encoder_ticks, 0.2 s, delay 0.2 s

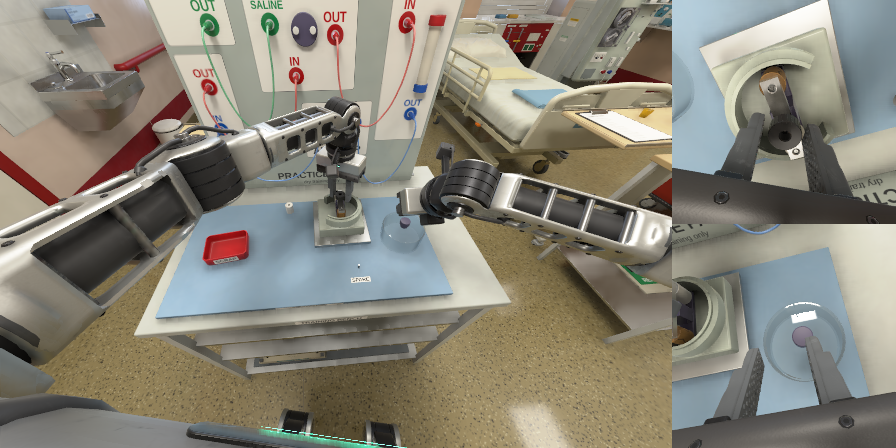R joints 66 43 -78 114 -140 73 62, 507 -123 168, 60 12 -79, 20 -98 0, 38. L joints 78 1 -78 40 -107 87 -163, 582 46 131, 0 0 -100, 35 94 0, 35. Torso joints 463. Base. Head 6 48. Camera 118 8 534, 66 7 -75, 11 -99 0
2798,2538,1160,3351,450,2882,2750,38,2931,2060,1157,2501,835,3042,196,35,463,0,0,2048,2118,2599

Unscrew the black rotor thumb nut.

2798,2538,1160,3351,450,2882,2750,38,2931,2060,1157,2501,835,3041,188,0,463,0,0,2048,2118,2599
